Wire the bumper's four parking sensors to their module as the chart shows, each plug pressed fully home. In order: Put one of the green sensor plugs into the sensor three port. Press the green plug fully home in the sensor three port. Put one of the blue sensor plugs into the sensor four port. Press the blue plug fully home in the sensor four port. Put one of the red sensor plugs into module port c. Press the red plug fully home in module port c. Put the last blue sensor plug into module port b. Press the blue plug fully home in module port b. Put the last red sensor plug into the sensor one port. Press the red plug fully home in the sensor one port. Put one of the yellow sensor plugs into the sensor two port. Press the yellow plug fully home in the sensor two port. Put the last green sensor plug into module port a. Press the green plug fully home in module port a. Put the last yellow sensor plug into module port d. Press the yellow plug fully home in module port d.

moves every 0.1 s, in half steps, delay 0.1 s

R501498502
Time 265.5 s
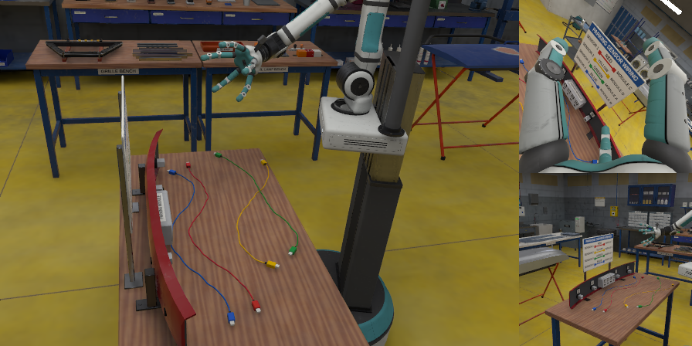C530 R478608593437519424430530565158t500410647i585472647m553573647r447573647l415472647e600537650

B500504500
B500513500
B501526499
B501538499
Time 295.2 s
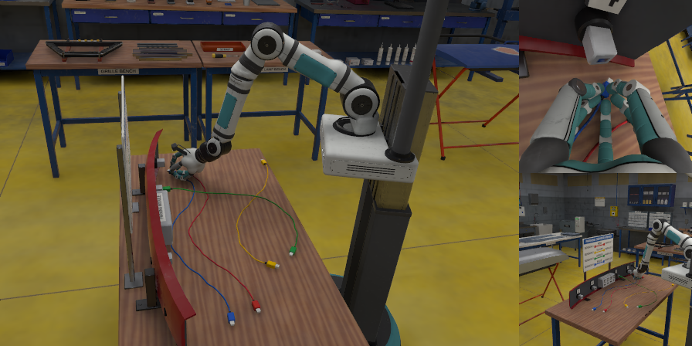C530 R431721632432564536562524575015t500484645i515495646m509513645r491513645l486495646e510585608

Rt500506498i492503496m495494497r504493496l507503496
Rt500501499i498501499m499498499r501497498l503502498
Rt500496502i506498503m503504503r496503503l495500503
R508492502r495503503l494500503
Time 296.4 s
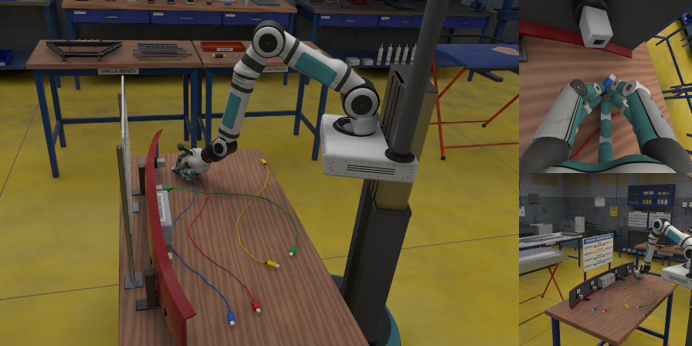C530 R437721633432564536562524575016t500484647i515495646m509513646r492513646l486495646e511584609

Rr499500500
Rr498500500l498500500
R500498502t500496500i504499500m502503500r496504500l494499500
R497496503t500493500i507498501m504506501r493508501l489498501
R497494503t500490500i510497501m506508501r490512501l485496501
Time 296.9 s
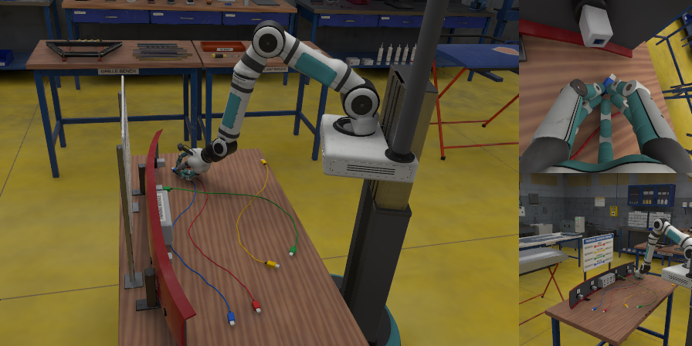C530 R437721633432564536562524575016t500483647i516495646m510513646r491513646l486495646e511584609

R499496504t500489500i511497500m507509500r488515501l481495501
R501498504t500489500i511497500m507509500r487517500l479494500
R501500504t500493500r487516501l480494501
R502502502r488514501l483495501
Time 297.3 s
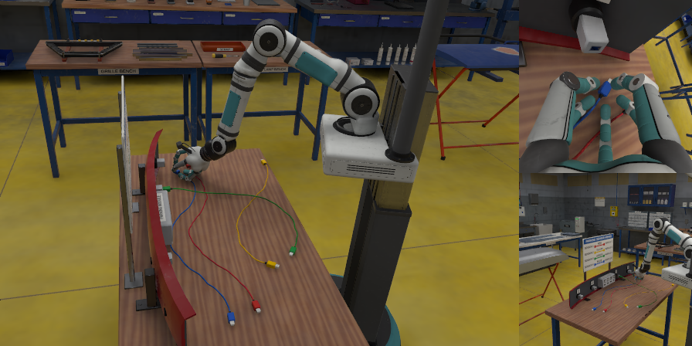C530 R435719634432564536562524575044t500469647i529491647m518524647r483524644l472490644e512583609

R502504502r490511502l485497502
R503502503l488498502
R504500501r492508503l490499503
R504490501r493506503
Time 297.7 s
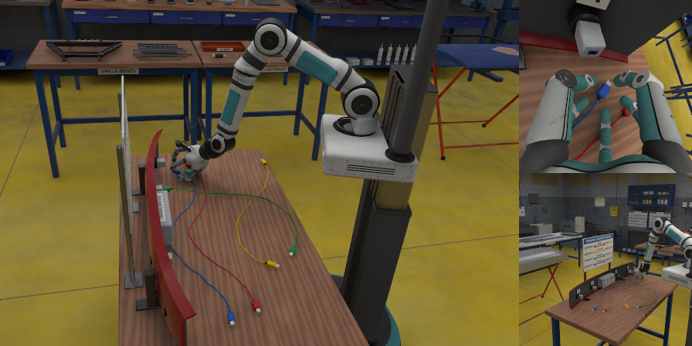C530 R435718634433565536562524575053t500467647i532490647m520527647r478531645l464487645e512582609

R504476499r495504503l494500503
R501464494r497501502l497501502
R498458491r505494500l507502500
R496462489r507492499l510502499
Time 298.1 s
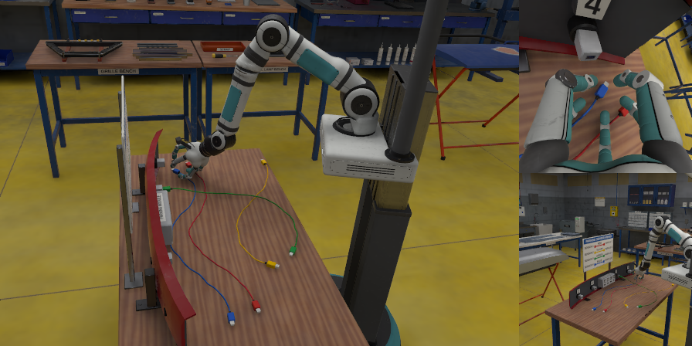C530 R435714633432564536562524575058t500467647i532490647m520527647r473535648l458488648e514579609

R497470487l509502499
R496480489r504496499
R497488493
hold
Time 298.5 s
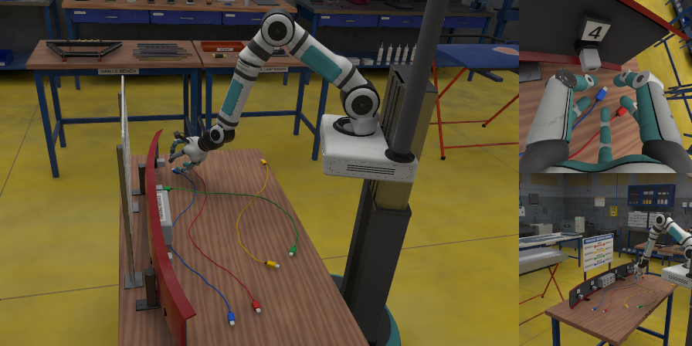C530 R434707630432564536562524575051t500467647i532490647m520527647r480528647l467490647e518574606

hold
hold
Rl501500500
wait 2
R498502510500506500500
R494508517500512500500
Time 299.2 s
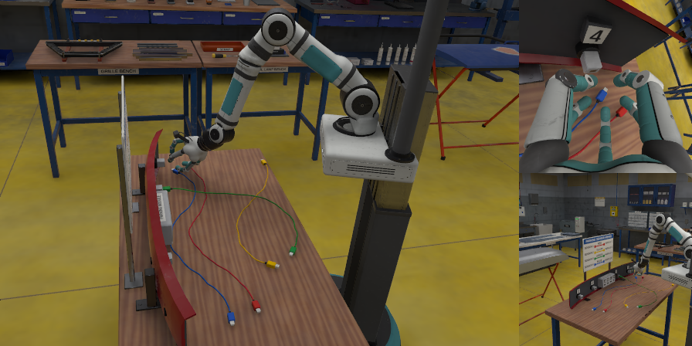C530 R434707630432564536562524575050t500467647i532490647m520527647r480527647l469490647e518574606

R489518522500518500500
R486526526500520500500
R489532522500514500500
R494532517
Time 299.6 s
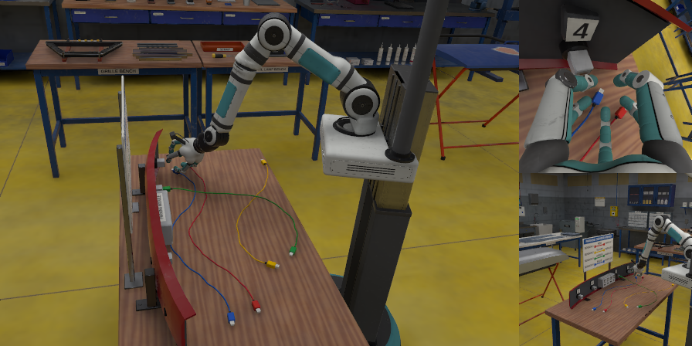C530 R431712635438564545572523566050t500467647i532490647m520527647r480527647l469490647e513581606

R498528510
R501522506
R502514502
R502506502
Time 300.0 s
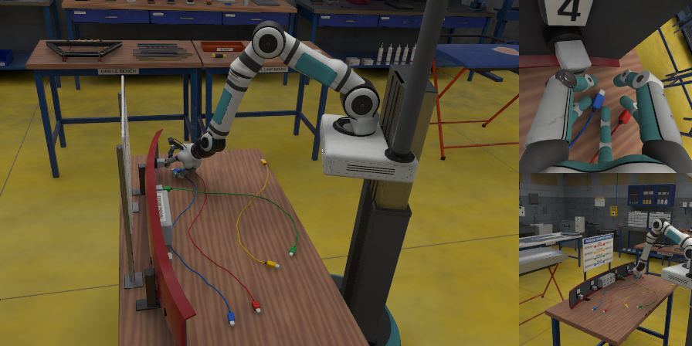C530 R430718637438564545572523565050t500467647i532490647m520527647r480527647l469490647e511585607

hold
hold
Rl499500500
Rl498500500
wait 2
R502502500t500501500i498500499m498498499r500499500l501501500
R504504499t500505498i493502497m496494497r503495498l505502498
R504504499t500508497i489503496m493491496r505491496l510504496
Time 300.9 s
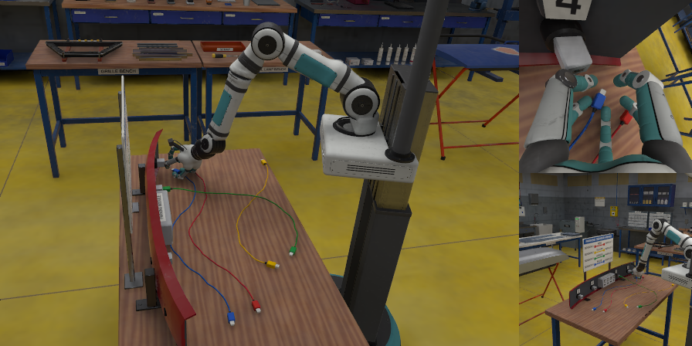C530 R430719637438564545572523565049t500467647i531490647m519526647r482526646l470490646e510585607

R504504501t500509496i488504495m492490495r506490495l511504495
R504502501t500506498i491503497
R504500501t500504499i494502498m496495498r503494498l506503498
Rr502494499
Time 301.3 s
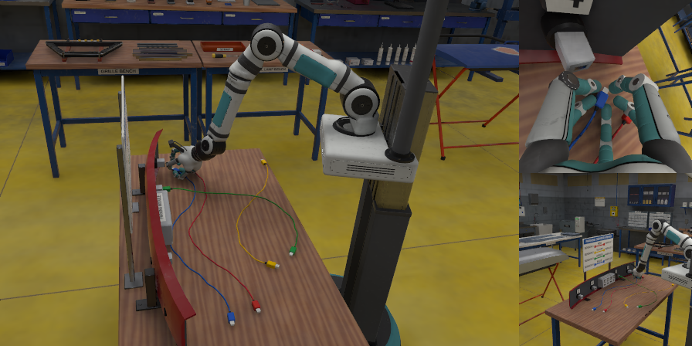C530 R431720637438564545572523565027t500477643i518494642m511516642r488519642l480491642e510586607

R502498500t500499501i502499502m501501502r499497501l501503501
R502496500t500501500i500500501m500500501r500495499l503504499
R502494500i499500500m500499500r501495498
R502490500t500504499i496501498m498497498r502493497l506505497
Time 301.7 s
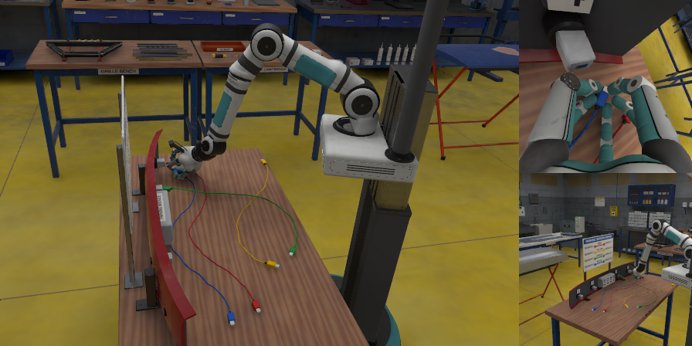C530 R431720637438564545572523565026t500478643i518494643m511515642r489519644l481491644e510586607

R502484502i496501499m498497499
R502476502
R502468502
R504462501
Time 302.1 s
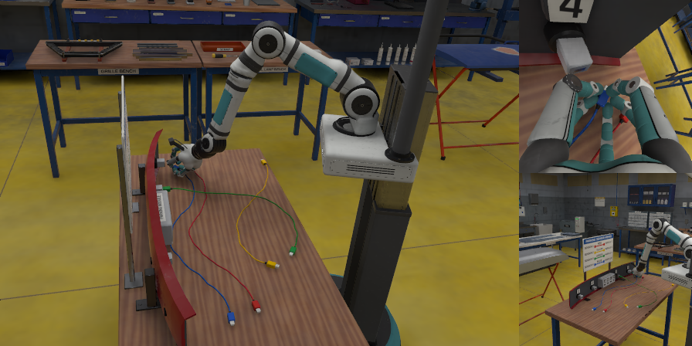C530 R431717637438564545572523565020t500481642i514495641m509512641r491518643l483491643e511583607

R504460501
R502462502
R502470502
R502482502
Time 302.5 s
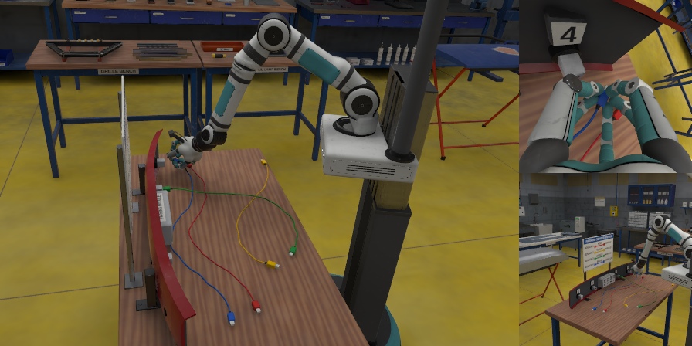C530 R431709636438564545572523565020t500481642i514495641m509512641r491518643l483491643e515577606

hold
hold
hold
R510498502500496500500
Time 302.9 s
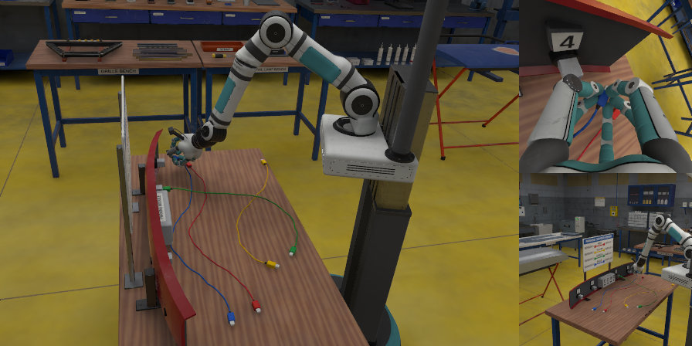C530 R431707637438564545572523565020t500481642i514495641m509512641r491518643l483491643e516576606

R521496505500488500500r500493498l504505498
R533494507500476500500i499500499m499499499
R542494505498466500500
R542496503498458500500r500493497
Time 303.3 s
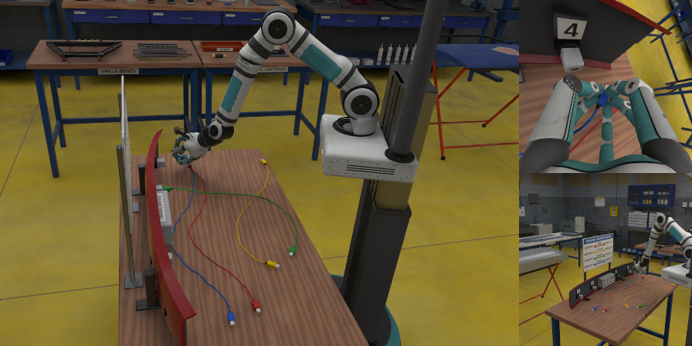C530 R435706637433564537563523574019t500481642i513495641m508511641r492518643l484490643e518573609

R535496500498454500500
R527498498498452500500
R518498494500450500500
R510498490500450500500
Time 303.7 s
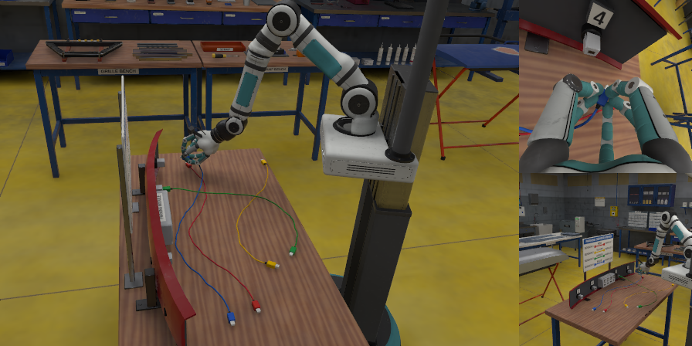C530 R442706636425565513536524590018t500481642i513495641m508511641r492518643l484490643e522570619

R497498485498450500500r500494498
R487498483498452498500
R473500482500464498500
R465500484500478500500
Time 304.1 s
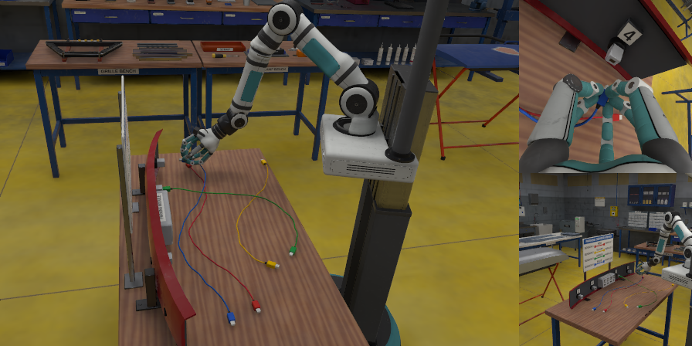C530 R439706631426566485501523597018t500481642i513495641m508511640r492518643l484490643e524571627

R470502487
R481500492
R491498496
R496498499
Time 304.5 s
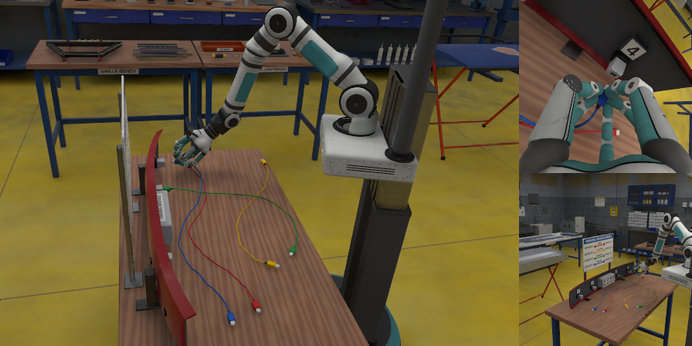C530 R434706629427566482497524597018t500481642i513495641m508511640r492518643l484490643e522573627

hold
hold
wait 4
R496498499502498500500
R490498498504496499500
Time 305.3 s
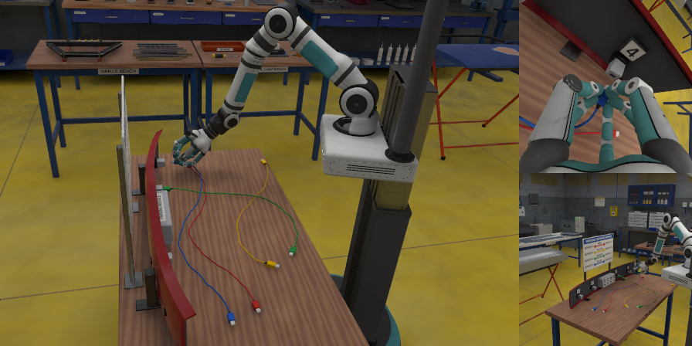C530 R434707629427566482497524597018t500481642i513495641m508511640r492518643l484490643e522573627

R484500497505494495500
R482500498505494495500
R484498498l503506498
R488498497
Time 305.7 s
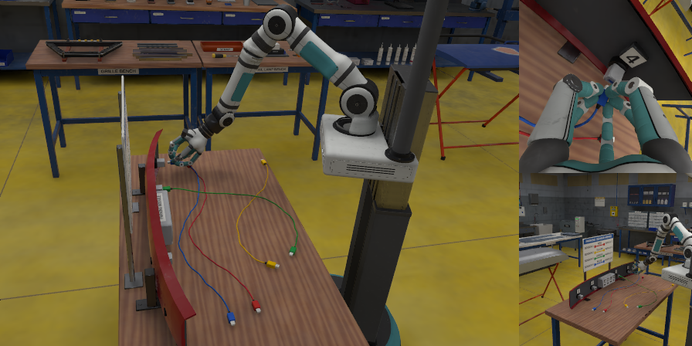C530 R430707628429568481493520598018t500481642i513495641m508511640r492518643l484490643e520574626

R490496498
R492498498
R495498497
R497498497
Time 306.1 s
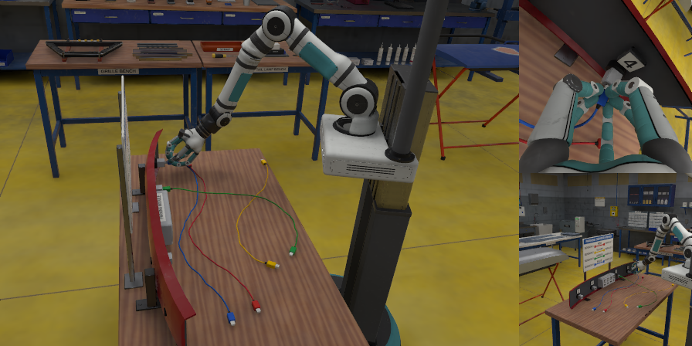C530 R428707628429568481493520598018t500481642i513495641m508511640r492518643l484490643e520575625

R494496499
hold
R496498501
hold
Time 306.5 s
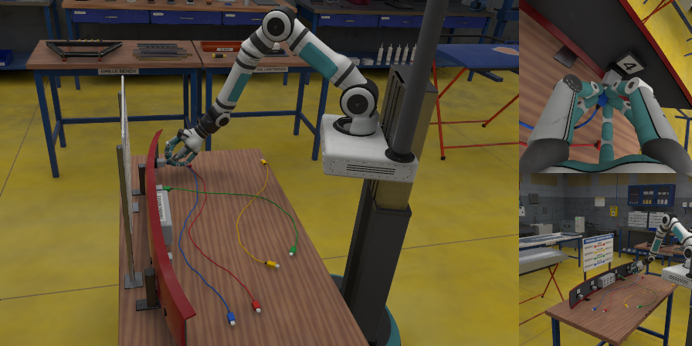C530 R427707628429568481493520598018t500481642i513495641m508511640r492518643l484490643e520575625

hold
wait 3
R496496499
R492494498
hold
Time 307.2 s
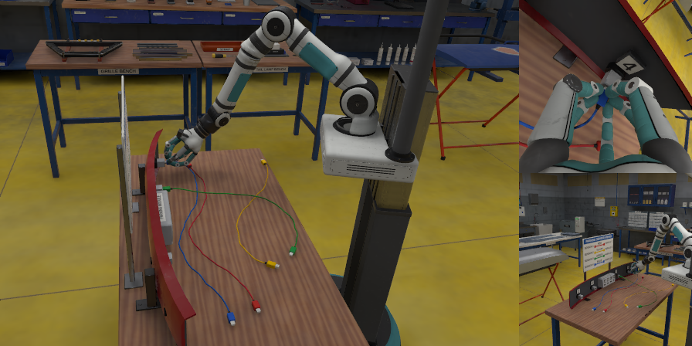C530 R427707628429568481493520598018t500481642i513495641m508511640r492518643l484490643e520575625

hold
R496498499
hold
hold
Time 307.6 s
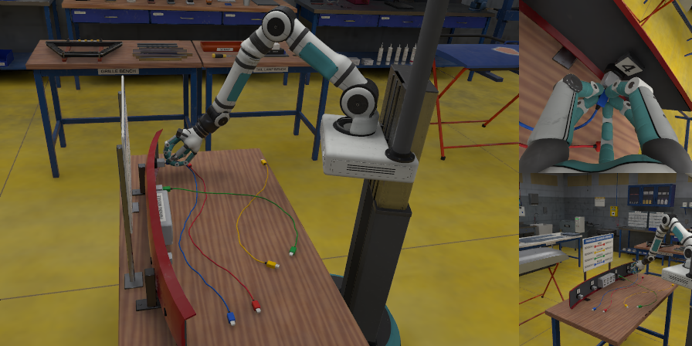C530 R426706627430569481494520598018t500481642i513495641m508511640r492518643l484490643e520575625

R498496500494500517500l504505498
R502494500489502530500t500498501i503499502m502503502r499496499l501504499
R505492503487502538500t500493503i510497504m506508504r495502502l494501502
R505490503487502540500t500490504i515496506m509512506r492506504l489500504
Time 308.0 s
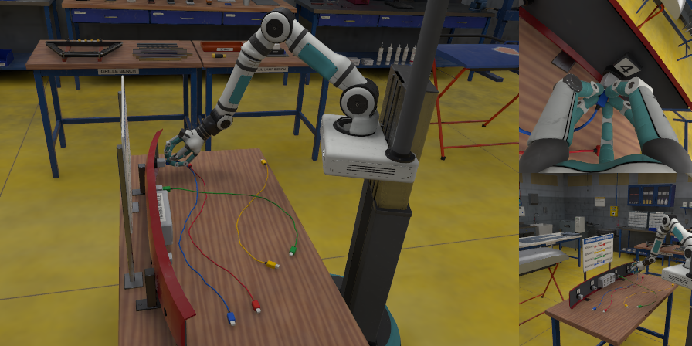C530 R426706627421558479491524597021t500480643i514495641m509512641r491518643l483490643e518579627

R509490504487502538500t500491503m508511504r492506503l489500503
R513492505491502533500r493505502l491501502
R519496506493502523500r497502501l496500501
R521500507495502513500t500502500i498500500m499499500r501499500l502501500
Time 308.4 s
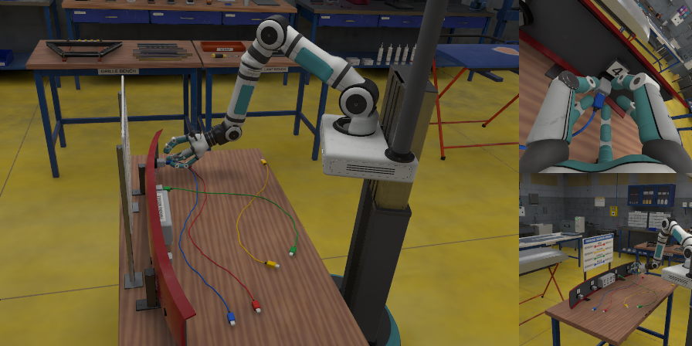C530 R427703628410536476486528595042t500471646i527491646m517523646r483524646l472491647e516584631

R521502505t500505500i496501500m498497501r503496500l505501500
R521506505t500505500i495501500r503496500l506502500
R516506504t500505500i495502500m497496500r503496500l505502500
R506504501t500505500i495502500m497495500r503496500l506502500
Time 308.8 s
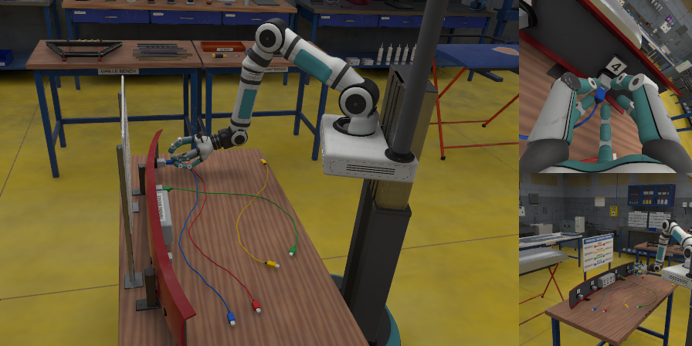C530 R432704629408531476486529594037t500474647i524492647m516522647r484522647l475492647e515587633

R502504500t500505500i495502500m497495500r503496500l506502500
R502504500m497496500r503496500
R502504500t500503499i495502498m497496498r503496498l506502498
R502502500t500501500i499500500m499499500r501499500l501500500
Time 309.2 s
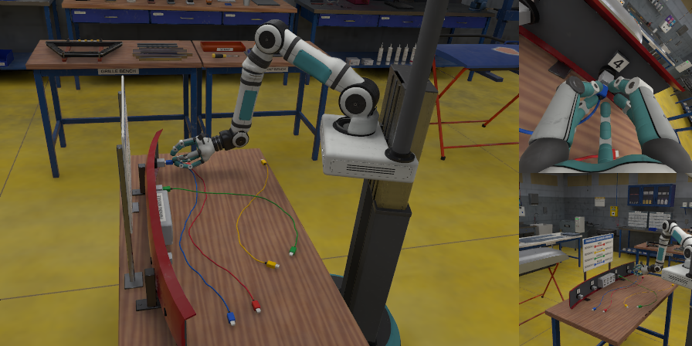C530 R432706629408531476485529594025t500480647i519494647m512516647r488517647l481494647e515588634

R498502500r501499500
R494500499r500500501
R490498498l499500500
R488496497
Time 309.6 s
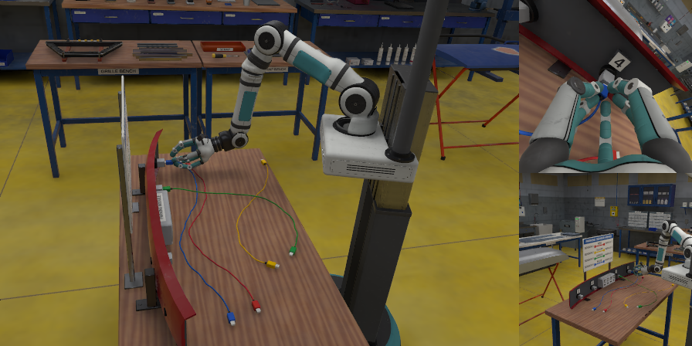C530 R431706629408531476486529594023t500481647i518494647m512516647r489516647l482494647e515589634

R484492497
R479492495
R475492494
R475494492r501499500
